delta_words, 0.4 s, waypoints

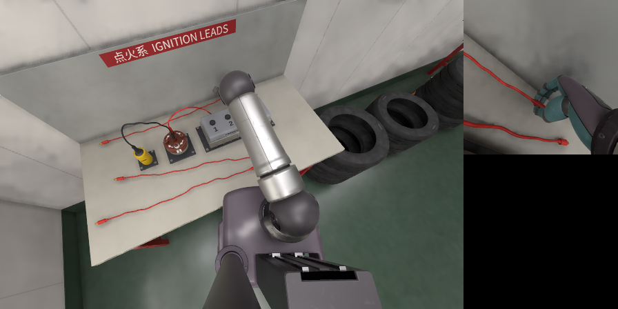R -19 781 755, 9 99 4, -43 0 90, 11, tips 15 35 125, 24 61 126, 7 60 125, -10 42 56, -22 41 51. Base. Camera 837, 0 90 43, 100 0 0

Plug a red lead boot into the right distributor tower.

R left 1 up 4 near 1 tipaway 0 close 11t501513496i499493498m500493497r500502499l501499500 B500500500
